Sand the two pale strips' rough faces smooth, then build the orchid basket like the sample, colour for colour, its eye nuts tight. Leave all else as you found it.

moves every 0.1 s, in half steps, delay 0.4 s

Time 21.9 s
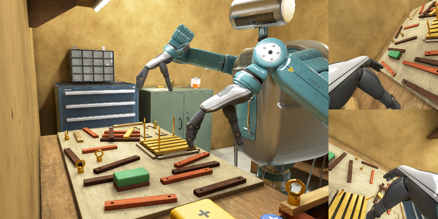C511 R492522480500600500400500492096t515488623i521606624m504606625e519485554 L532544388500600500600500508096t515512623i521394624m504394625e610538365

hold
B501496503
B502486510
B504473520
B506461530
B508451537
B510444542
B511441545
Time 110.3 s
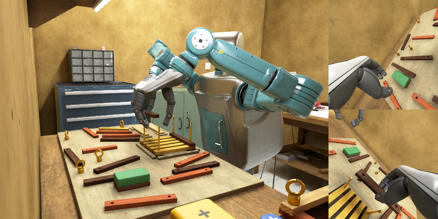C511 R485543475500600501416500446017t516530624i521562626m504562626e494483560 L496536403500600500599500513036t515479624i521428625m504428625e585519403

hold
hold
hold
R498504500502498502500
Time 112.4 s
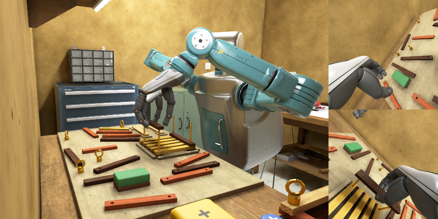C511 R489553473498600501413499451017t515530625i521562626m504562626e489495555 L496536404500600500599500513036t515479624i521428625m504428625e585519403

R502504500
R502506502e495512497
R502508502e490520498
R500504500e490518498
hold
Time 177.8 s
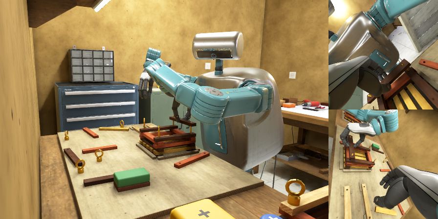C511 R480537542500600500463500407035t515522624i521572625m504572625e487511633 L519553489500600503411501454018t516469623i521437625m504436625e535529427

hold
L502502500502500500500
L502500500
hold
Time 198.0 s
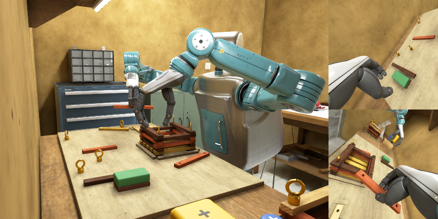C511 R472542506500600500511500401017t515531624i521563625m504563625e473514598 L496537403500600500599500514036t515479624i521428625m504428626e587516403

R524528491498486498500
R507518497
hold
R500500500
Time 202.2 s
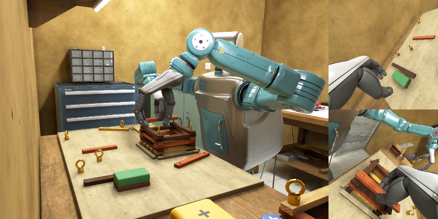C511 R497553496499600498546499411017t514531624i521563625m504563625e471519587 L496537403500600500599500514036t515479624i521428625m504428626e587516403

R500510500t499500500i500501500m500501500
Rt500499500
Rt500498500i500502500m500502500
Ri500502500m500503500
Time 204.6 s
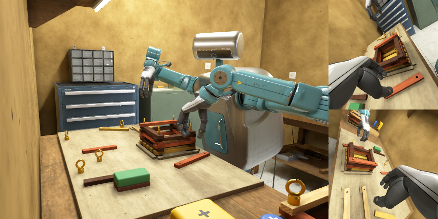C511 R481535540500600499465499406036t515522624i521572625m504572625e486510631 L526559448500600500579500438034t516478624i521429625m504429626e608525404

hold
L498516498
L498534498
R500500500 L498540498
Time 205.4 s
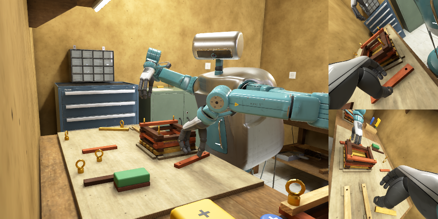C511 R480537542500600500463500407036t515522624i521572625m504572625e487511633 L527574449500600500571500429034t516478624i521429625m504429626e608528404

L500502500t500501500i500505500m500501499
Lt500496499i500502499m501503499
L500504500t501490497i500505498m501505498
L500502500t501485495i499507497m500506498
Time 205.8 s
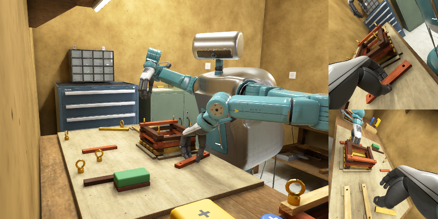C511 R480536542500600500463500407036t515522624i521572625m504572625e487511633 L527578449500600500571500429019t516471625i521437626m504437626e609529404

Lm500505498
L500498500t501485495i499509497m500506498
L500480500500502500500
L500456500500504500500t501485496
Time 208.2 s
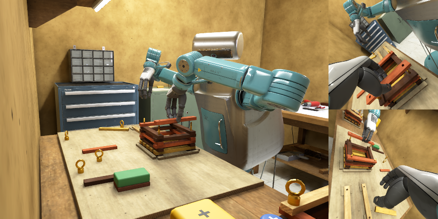C511 R480537542500600500463500407036t515522624i521572625m504572625e487511633 L512548466498600501545501411017t515470624i520438625m504438626e578516404

hold
hold
hold
L500506500
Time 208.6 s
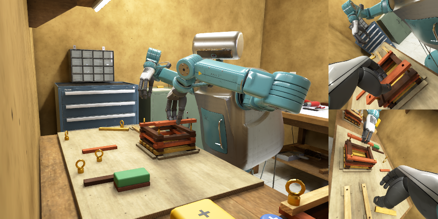C511 R480537542500600500463500407036t515522624i521572625m504572625e487511633 L512550466497600501544502410017t515470624i520438625m504438626e579517404

L498512500
L498514500
L500512500
L502508500
L500504500
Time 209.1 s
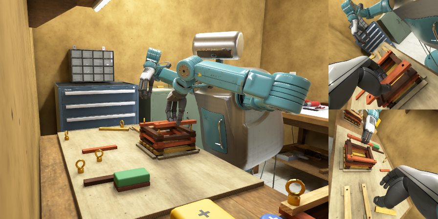C511 R480537542500600500463500407036t515522624i521572625m504572625e487511633 L512551466497600501544502410017t515470624i520438625m504438626e579518404

hold
hold
L500514500
L502526500t501489497i500507498m500505498
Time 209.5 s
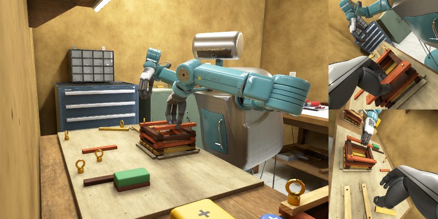C511 R480537542500600500463500407036t515522624i521572625m504572625e487511633 L512553466497600501544502410017t515470624i520438625m504438626e579519404

L502522500t500496499i500502499m500502499
Lt500501500i500499500m500499500
L498502500t500501500i500499500m500498500
Lt500501500i500498500m500498500
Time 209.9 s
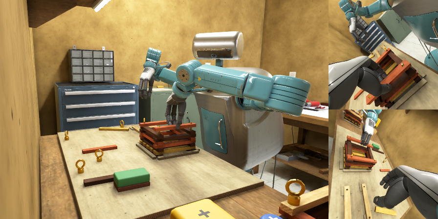C511 R480536542500600500463500407036t515522624i521572625m504572625e487511633 L512555466497600501544502410017t515470624i520438625m504438626e579519404

L500500500t500502500i500498500m500498500
Lt500505500i500495500m500494500
hold
Lt500502500
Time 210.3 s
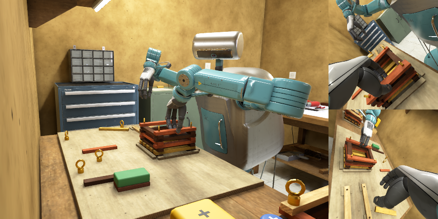C511 R480537542500600500463500407036t515522624i521572625m504572625e487511633 L512557466497600501544502410020t515472624i521437625m504437626e580520403

R494504499500504500500t500501500i500499500m500499500 L500492500t500502500i500497500m500497500
R477512493500518500500 L500470500500496500500t500502500i500496500m500497500
R464532488500534500500 L498444491500486498500
R466568488500548500500 L491424467500468498500e518468502
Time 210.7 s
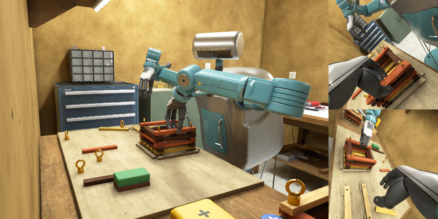C511 R480537542500600500463500407036t515522624i521572625m504572625e487511633 L512557466497600501544502410029t515476624i521432625m504432626e580520403

R475598492500558500500 L483418439500450500500
R485612495500560500500 L477432409498440500500
R491606496500556500500 L473452390498438498500
R497586497500546502500 L469468379500438498500
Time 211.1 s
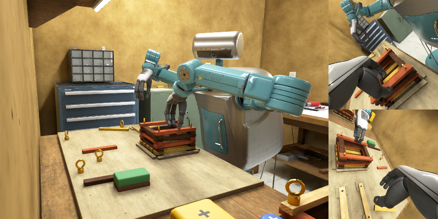C511 R476540540500600500451500413034t515522624i521572625m504571625e486511632 L512551466498600501548502412035t515478624i521428625m504428626e580518404

R498560500500534502500e482514471 L468480376500436498500
R500530500 L468488374498436500500
R500508500500506500500 L468494376498438500500e508494502
L469500382498440500500
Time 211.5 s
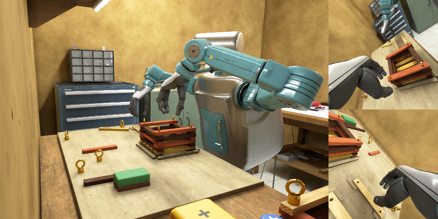C511 R472561539501600500420501440034t515522624i521571625m504571625e482517627 L507537448498600500578501438036t515478624i521427625m504428626e586514404

L472506394498446500500
L479516420498458500500
L487520448498470500500
L493514476
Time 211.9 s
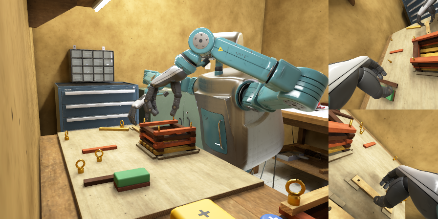C511 R472569539500600500412500453034t515522624i521571625m504571625e479519623 L501534422499600501598501480036t515478624i521427625m504428626e589514404

hold
hold
hold
R500518500 L500502500500500500500
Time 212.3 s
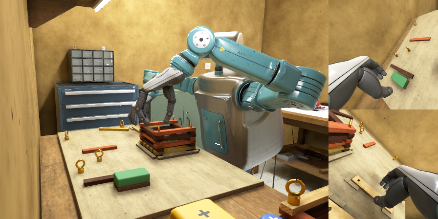C511 R472569539500600500411500454034t515522624i521571625m504571625e479519623 L497536404500600500599500512036t515478624i521427625m504428626e588514404

R500534500
R500540500
R500536500t500502500i500498500m500497500
R500524500t500508500i500492500m500492500
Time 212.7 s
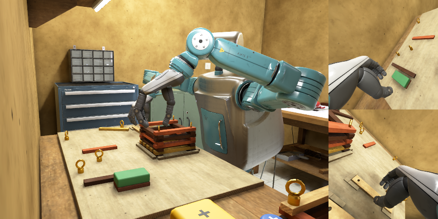C511 R472570539500600500411500454034t515522624i521571625m504571625e479519623 L496536403500600500599500513036t515478624i521427625m504428626e588514404

R500510500t500511500i500489500m500488500
R500504500t500503500i500496500m500498500
Rt500504499i500498499m501499499
Rt501510497i500496498m501498498
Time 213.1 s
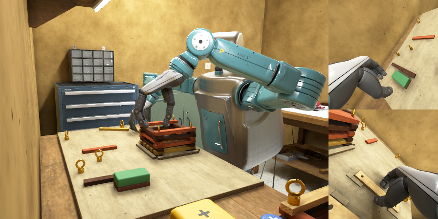C511 R472577539500600500411500453031t515524624i521570625m504570625e479523623 L496537403500600500599500513036t515478624i521427625m504428626e588514404

Rt501514496i500493498m500495498
Rt501512496
R500500500t501512497i499492498m500495499
R500496500
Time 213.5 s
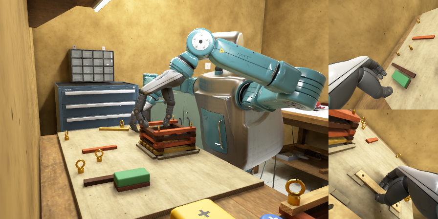C511 R472578539500600500411500453019t515530624i521564625m504564625e478524623 L496537403500600500599500513036t515478624i521427625m504428626e588514404

R500474500
R500446498m500495498
R503418484e499452485
R509400467e496434464
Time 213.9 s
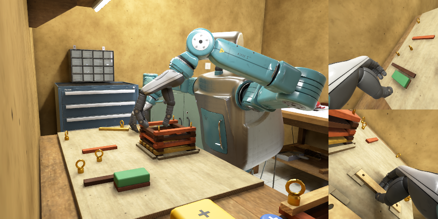C511 R472578539500600500411500453017t515531624i521563625m504564625e478524623 L496537403500600500599500513036t515478624i521427625m504428626e588514404

R517398440
R523408415 L500500500
R527428395
R532444384
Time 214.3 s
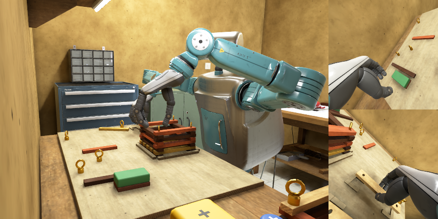C511 R472565537500600500411500453017t515531624i521563625m504563625e479518622 L496537404500600500599500513036t515478624i521427625m504428626e588514404

R533462376e506460368 Le500500500
R534474374e517468369
R534484372e526478371
R534490374e534490374
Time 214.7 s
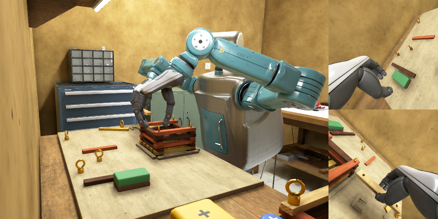C511 R477548518500600500411500453017t515531624i521563625m504563625e476505603 L496537403500600500599500513036t515478624i521427625m504428626e588514404

R530500384e537500389
R526510401e536504412
R516524438
R506532471
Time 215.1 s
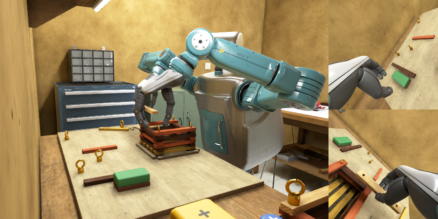C511 R485542492500600501411501454017t515531624i521563625m504563625e479498575 L496537403500600500599500513036t515478624i521427625m504428626e587514404

R500522492
R498508498
hold
hold
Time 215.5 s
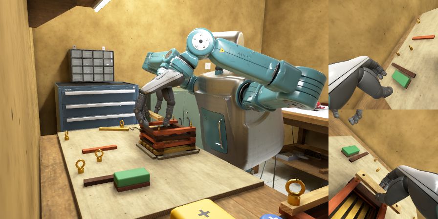C511 R490545474500600501411501454017t516531624i521563625m504563625e486498555 L496537403500600500599500513036t515478624i521427625m504428626e588514404

R498506502498496502500
R498510500498494502500
R498510500
R498508500
R500508500
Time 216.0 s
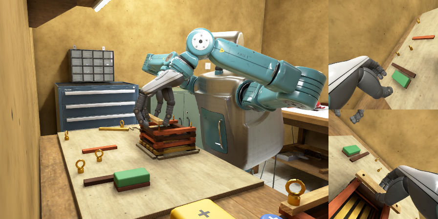C511 R490547473500600500411500454017t516531624i521563625m504563625e486500554 L496537403500600500599500513036t515478624i521427625m504428626e588514404

R500510500
hold
hold
hold
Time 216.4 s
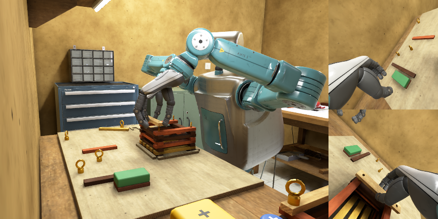C511 R489549473499600499413499451017t516531624i521563625m504563625e485501555 L496537403500600500599500513036t515478624i521427625m504428626e588514404

R500508500t500512496
R500514500500498502500
R500516500
R500514500500500500500
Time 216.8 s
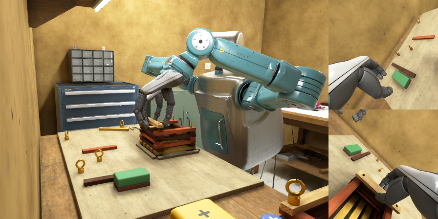C511 R489550473499600499413499451017t516531624i521563625m504563625e485502555 L496537403500600500599500513036t515478624i521427625m504428626e588514404

R500514500
R500512500
R500510500
hold
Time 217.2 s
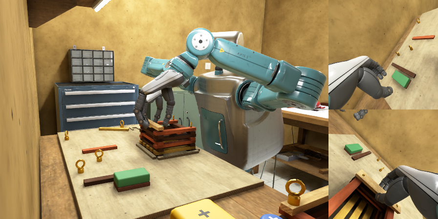C511 R489553473498600499413498451017t515531624i521563625m504563625e485503555 L496537403500600500599500513036t515478624i521427625m504428626e588514404

hold
hold
R502508502497500497500
R502508502493502496500
R502512502493502496500
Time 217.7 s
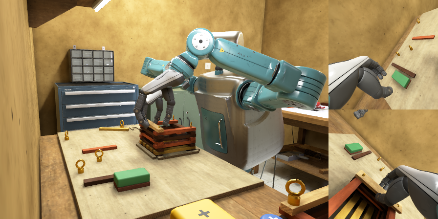C511 R489554473498600499413498451017t515531624i521563625m504563625e484504555 L496537404500600500599500513036t515478624i521427625m504428626e588514404

R500516500496500499500
R500510500500498500500
hold
hold
hold
